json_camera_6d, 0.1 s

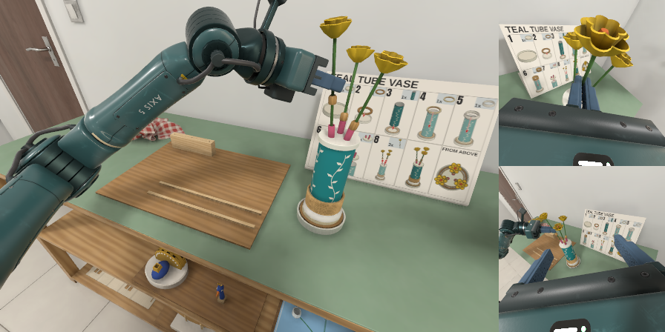R 378 -110 91, -26 -28 92, 96 -20 21, 110. L 139 -136 375, 88 7 46, 37 49 -79, 4. Base. Head 14 34. Camera 417, 0 -83 -56
{"right": {"position": [0.378, -0.110, 0.091], "rotation": [-0.125, -0.939, -0.320, 0.957, -0.199, 0.210], "gripper": 0.110}, "left": {"position": [0.139, -0.136, 0.375], "rotation": [0.283, -0.870, -0.404, 0.372, 0.488, -0.790], "gripper": 0.004}, "base": [0.000, 0.000, 0.000], "head": [0.251, 0.600]}

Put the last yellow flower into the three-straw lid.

{"right": {"position": [0.377, -0.110, 0.091], "rotation": [-0.125, -0.939, -0.320, 0.957, -0.199, 0.210], "gripper": 0.110}, "left": {"position": [0.143, -0.115, 0.390], "rotation": [0.283, -0.870, -0.403, 0.370, 0.487, -0.791], "gripper": 0.000}, "base": [0.000, 0.000, 0.000], "head": [0.250, 0.600]}
